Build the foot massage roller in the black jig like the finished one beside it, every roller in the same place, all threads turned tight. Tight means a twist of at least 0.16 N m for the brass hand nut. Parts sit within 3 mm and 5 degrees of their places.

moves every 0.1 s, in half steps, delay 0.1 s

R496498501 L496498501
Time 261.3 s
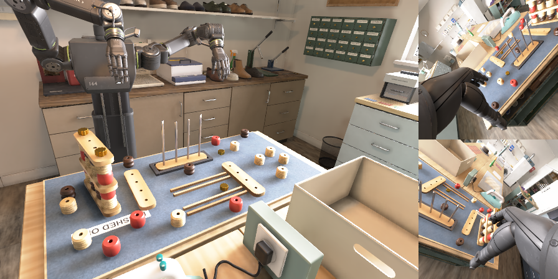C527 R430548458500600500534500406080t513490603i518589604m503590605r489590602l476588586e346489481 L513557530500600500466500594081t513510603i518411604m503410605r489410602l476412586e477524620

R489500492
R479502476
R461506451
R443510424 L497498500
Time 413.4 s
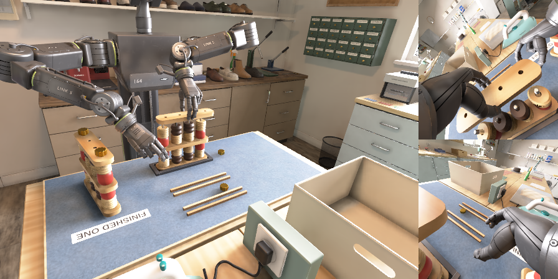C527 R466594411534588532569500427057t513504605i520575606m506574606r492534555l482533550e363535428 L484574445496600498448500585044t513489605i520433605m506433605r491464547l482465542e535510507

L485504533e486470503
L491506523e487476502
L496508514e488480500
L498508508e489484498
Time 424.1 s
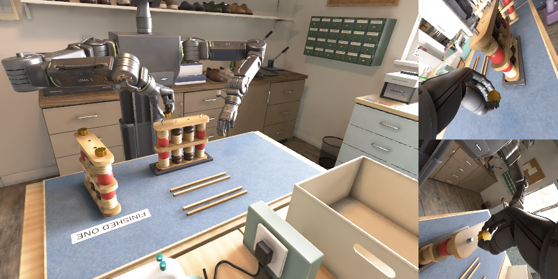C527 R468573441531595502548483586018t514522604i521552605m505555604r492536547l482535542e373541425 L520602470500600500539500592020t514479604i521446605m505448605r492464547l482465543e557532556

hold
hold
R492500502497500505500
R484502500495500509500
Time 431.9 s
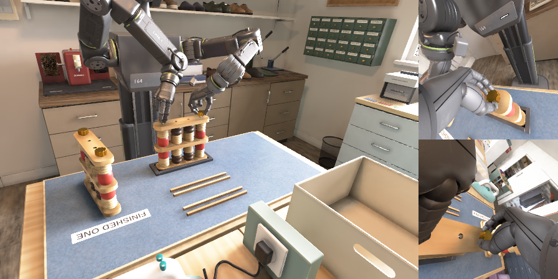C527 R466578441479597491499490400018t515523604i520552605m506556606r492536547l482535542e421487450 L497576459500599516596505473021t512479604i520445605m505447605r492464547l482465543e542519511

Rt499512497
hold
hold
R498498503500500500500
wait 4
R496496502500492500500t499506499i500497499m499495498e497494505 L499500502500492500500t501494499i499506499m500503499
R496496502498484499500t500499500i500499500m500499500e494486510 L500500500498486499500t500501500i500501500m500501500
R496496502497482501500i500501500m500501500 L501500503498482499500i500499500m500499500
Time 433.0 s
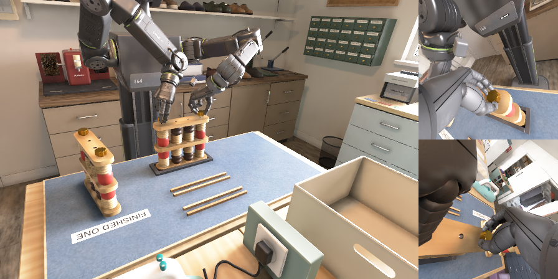C527 R466578441479597491501491400019t514523604i520552605m506557606r492536547l482535542e421486451 L497576459499599516597505475021t512480604i520445606m505447605r492464547l482465543e543519512

R496496502500478500500t500499500i500502500m500502500 L501500503498478499500t500501500i500498500m500498500
R496498500509458493500t500498500i500502500m500502500 L500502504492456493500t500502500i500498500m500498500
R494498499520434486500t500497500i499502500m500502500 L500504504485428486500t500503500i500498500m500497500
R491500499532406482500t499492500i500509500m500505500r500498502l500499503e345532416 L499504506480396479500t501505500i500494499m500491499r500502502l500500501
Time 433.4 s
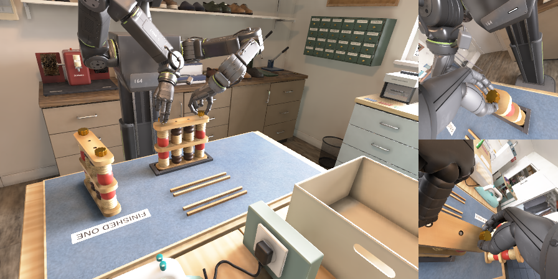C527 R466577440483598489518492402024t515520604i520555606m506559606r492536547l482535542e414485448 L497577459499599513600502493026t511482604i520442606m505444605r492464547l482465543e546517518

R488498500541388483500t498492500m500504499r500498503e305582394 L497502505479376476500t501503500m500491499r500503503l501502505e518436590
R489498498533378487500t498495500m499503499r500499506l500498505e313606404 L493500503485366482500m500494500r500501505l500501503e500424574
R491498495520376493500t499500500r500499505l500500503e350600435 L491496499491364492500m500499500r500500504
R496498495508386495500l500500502e396580463 L494494499495374501500r500500502l500500501e437376516
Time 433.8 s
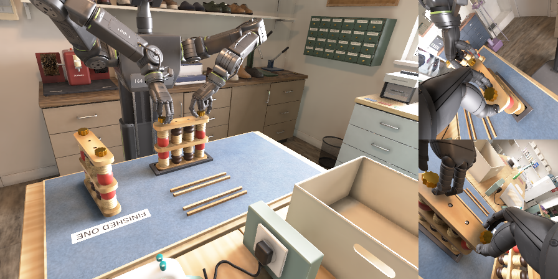C527 R466577441492600502566507425037t513513604i520563606m506563605r492534551l482534546e391494436 L498578459507600506585491552037t512485604i520437605m505435605r492466550l482467546e548509529

R500498500502398497500t500502500r500500502l500500501e431566475 L498494503495388504500m501501500r500500502e431392498
R502498501502406497500l500500501 L500498504498398503500l500500501e463450492
R501500503501398498500r500500501 L500500504499390502500r500500502l500500501e508518484
R502500501501386498500r500500501l501500501 L501498498497372501500l500500501e519546465
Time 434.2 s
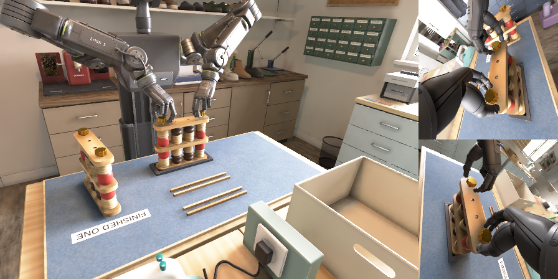C527 R465577441492600501599508486036t513515604i520563606m505564605r492534555l481534548e376507430 L497578460503600508527491596037t512485604i520437605m506436605r492466554l482467548e540493530

R502498501501376498500l501499502 L505496496496360500500r500500502l501501502
R501498503501372498500l500500501 L503494495496354500500e457496420
R498498503501370498500l500500501 L498496499497354498500e425470411
R497498505502368497500e565548481 L496496502497354498500e393448410
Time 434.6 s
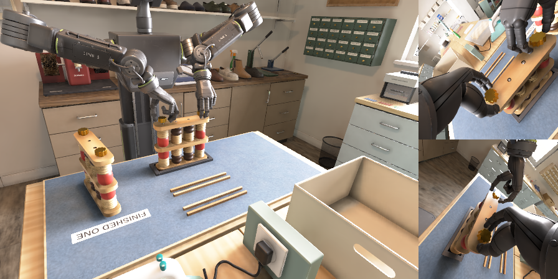C527 R466578440493600496585509552036t513515604i520563606m505564605r492534556l482533550e379519426 L497578459496600507450492586037t512485604i520437605m506436605r492466556l482468549e536495520

R497498505502368497500 L498498503499354497500e374442418
R499498506501370498500e592506495 L501498505499354497500e383458427
R500498504500382500500e593478504 L501498505501354498500e389472436
R501498505500398500500e590448517 L500498504500356500500e397482445
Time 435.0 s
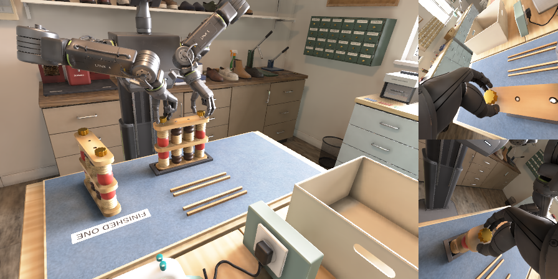C527 R465578440498600493526507596036t513515604i520563606m505564605r492534556l482533550e392521424 L497578459493600501402493520037t512485604i520437605m506436605r492466556l482468550e517487507

R501498503500424500500e573436523 L498498503500368500500e415490456
R499496502500448500500e556440524 L496496502500388500500
L496496502500416500500
R499498502499488502500 L498498503500444500500
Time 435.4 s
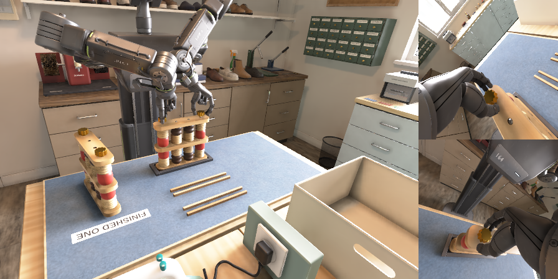C527 R465577440502600494483507598036t513515604i520563606m505564605r492534556l482533550e402512428 L497577459494600496414493449037t512485604i520437605m506436605r492466556l482468550e506486501

L499500502500468500500
L499500502
hold
hold
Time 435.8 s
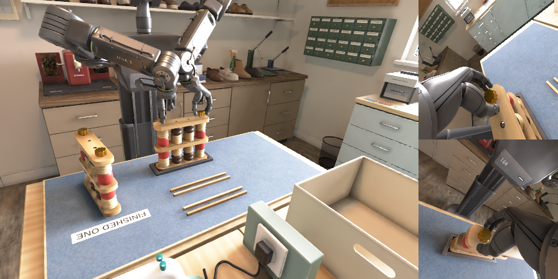C527 R465577440501600493480507598036t513515604i520563606m505564605r492534556l482533550e402511428 L497578459495600495425493434037t512485604i520437605m506436605r492466556l482468550e506487500

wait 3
R502500504 L502500504
hold
hold
R500498504
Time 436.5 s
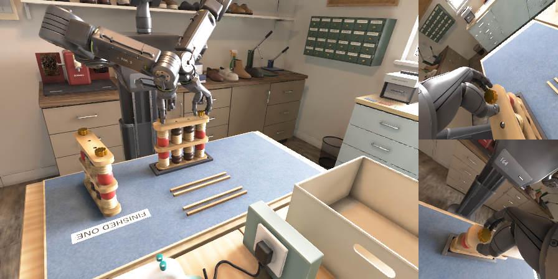C527 R466578440501600493480507598036t513515604i520563606m505564605r492534556l482533550e403511428 L497578459495600495426493433037t512485604i520437605m506436605r492466556l482468550e506487500

hold
hold
R498498503500506500500t500502500i500496499m500498500 L498498503500508500500t500498500i499501500m500501500
R497498505500512500500t500505500i500494499m500495500 L497498505500514500500t500496500i499504500m500504500e492496502
R497498505498514499500i500495500e490494501 L497498505500514500500t500496500
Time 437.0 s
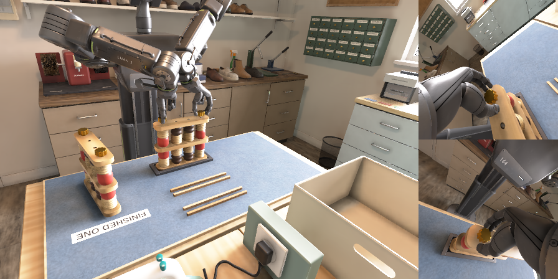C527 R465577441501600493481507598033t513516604i520561605m505563605r492534556l482533550e402511428 L497578459495600495424493435035t512484604i520437605m506437605r492466556l482468550e506487500

R498498503498512499500t500504500i500496500m500495500 L498498503500512500500t500496500i500504500m500504500
R500498504500512500500t500504500i500496500m500495500 L501498503500512500500t500497500i500504500m500504500
R501500503500518500500t500499500i500495500m500495500 L501498503500518500500t500497500m500504500
R501500503500542500500i500496500m500495500 L501500503500542500500t500497500i500504500m500504500
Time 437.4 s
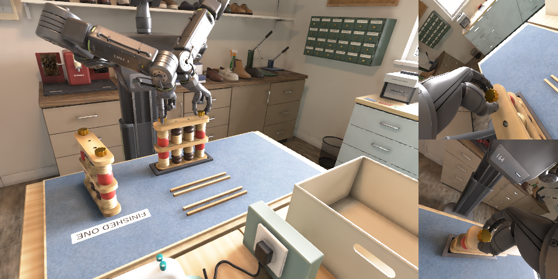C527 R465577441501600493489507599024t512519605i520555605m505556605r492534556l482533550e400510428 L497577460494600496419493441026t512480604i520442605m506442605r492466556l482468550e505486501

R501500503500572500500i500501500m500495500e447508491 L501500503500572500500t500501500i500499500m499500500
R499500502498604499500t500502500i500499500m500499500e418520488 L499500502500602500500t501495499i500501499m499501499r500500499
R500500500499626497500t501508499i499496499m500498499r500500499l500500499e405518492 L499498502500624500500t501489498i500504499m500504499r500500497l500500498e541484541
R500498500501638498500t501513497i499493498m500495497r500500497l500500498 L497498501500638500500t501485496i499506499m500506498e583506548
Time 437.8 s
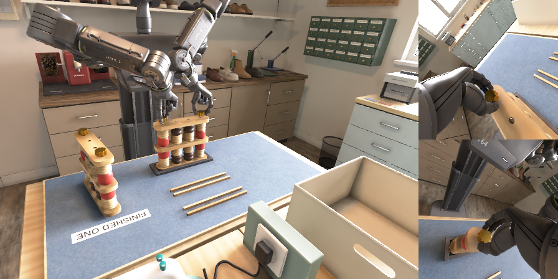C527 R465578441497600492532508594023t512518605i520555606m505554606r492534556l482533550e389512427 L497578460493600499402493481023t514480604i520443604m505444604r492466555l482468550e508483505

R502496501501642498500t501515496i499492497m500492496l501500498e422470516 L499498502500642500500l501500498e603518557
R503498502501640498500i498491497r500500498l501500498e444452527 L501498503497640501500t499487497i499507499m500507498r500500498l501499498e616534563
R502496504500634496500t503512497r500500498l501500498 L499498502497636501500r500500498e627556572
R502496504500622496500r500500498e520380563 L499498502497622501500r500500498l500500498e618564571
